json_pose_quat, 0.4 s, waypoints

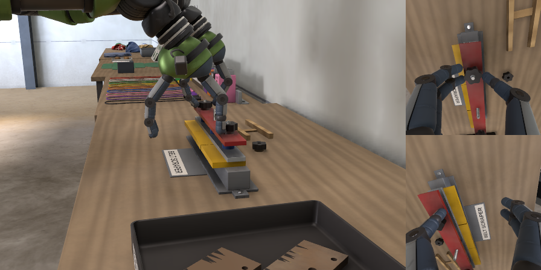R 404 -165 104, 1 0 -100, -99 13 0, 100, tips 0 -59 146, 12 58 147, -12 58 147. L 481 72 108, 0 0 -100, 98 -20 0, 32, tips 0 24 145, 12 -27 147, -12 -21 146. Base. Camera 306 -893 280, 17 95 -25, 98 -17 -1
{"right": {"position": [0.404, -0.165, 0.104], "rotation": [0.002, -0.659, 0.752, -0.001], "gripper": 0.100, "thumb": [0.000, -0.059, 0.146], "index": [0.012, 0.058, 0.147], "middle": [-0.012, 0.058, 0.147]}, "left": {"position": [0.481, 0.072, 0.108], "rotation": [0.000, 0.774, 0.633, 0.002], "gripper": 0.032, "thumb": [0.000, 0.024, 0.145], "index": [0.012, -0.027, 0.147], "middle": [-0.012, -0.021, 0.146]}, "base": [0.000, 0.000, 0.000]}

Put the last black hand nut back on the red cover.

{"right": {"position": [0.421, -0.123, 0.103], "rotation": [0.001, -0.659, 0.752, -0.001]}, "left": {"position": [0.494, 0.065, 0.136], "rotation": [0.000, 0.752, 0.659, 0.002], "gripper": 0.044, "thumb": [0.000, 0.032, 0.145], "index": [0.012, -0.030, 0.147], "middle": [-0.012, -0.031, 0.146]}, "base": [0.000, 0.000, -0.001]}
